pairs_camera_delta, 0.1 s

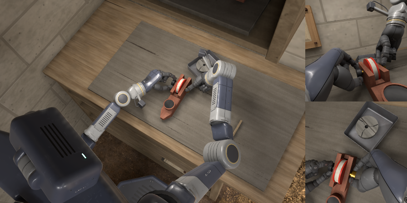R 159 -57 1240, -68 48 56, 47 -31 83, 9, tips 16 30 124, 15 62 125, 7 45 63, -10 42 56, -22 42 51. L 86 -85 1265, 84 10 53, -31 90 30, 12, tips 14 -27 124, 16 -65 125, 7 -45 63, -10 -42 57, -22 -42 51. Base. Camera 1165, -14 -43 -89

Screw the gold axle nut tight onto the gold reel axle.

R: position x=+0 y=+1 z=+1 rotation rx=-4.0 ry=-1.7 rz=+1.5 grip=-9 thumb thumb_x=+0 thumb_y=+4 thumb_z=-1 index index_x=+1 index_y=-5 index_z=-1 middle middle_x=+0 middle_y=+0 middle_z=+0 ring ring_x=+0 ring_y=+1 ring_z=+0 little little_x=+1 little_y=-1 little_z=+0 | L: position x=+0 y=-1 z=+1 rotation rx=+4.2 ry=+1.6 rz=-2.0 grip=-12 thumb thumb_x=+1 thumb_y=-5 thumb_z=-1 index index_x=+1 index_y=+5 index_z=-1 middle middle_x=+0 middle_y=+0 middle_z=+0 ring ring_x=+0 ring_y=-1 ring_z=-1 little little_x=+1 little_y=+1 little_z=+1 | base forward=+0 left=+0 turn_left=+0.0
